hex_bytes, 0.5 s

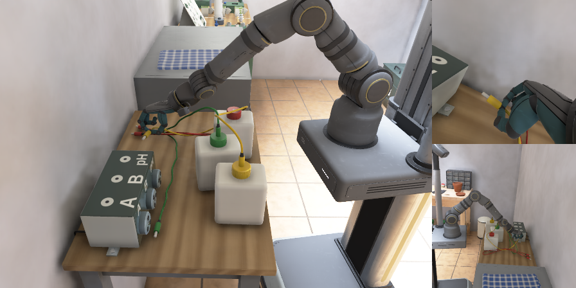R -188 505 787, -29 94 -16, -92 -23 30, 0, tips 15 30 90, 16 46 91, 6 37 53. Base. Camera 591, 0 57 82, 100 -1 0

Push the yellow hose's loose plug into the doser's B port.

95F92B7045A275441AFFF80080080080D7F17FC80080C7F2800800800
